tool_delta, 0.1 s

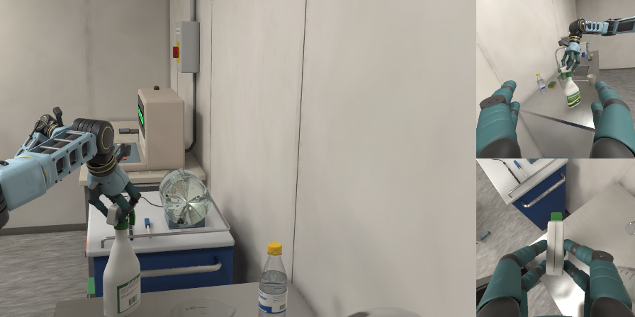R -258 414 1146, 11 86 50, 92 10 -38, 17, tips 19 -16 130, 19 17 131, -19 17 131, -19 -16 131. L -425 345 1446, 64 7 -77, -76 23 -61, 112, tips 19 66 131, 19 -66 131, -19 -66 131, -19 66 131. Camera 1607, 1 25 97, 100 -2 0

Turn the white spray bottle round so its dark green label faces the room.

R500493501513497478485t500530482i500456466m500455465r500544467 L500500499500500500500
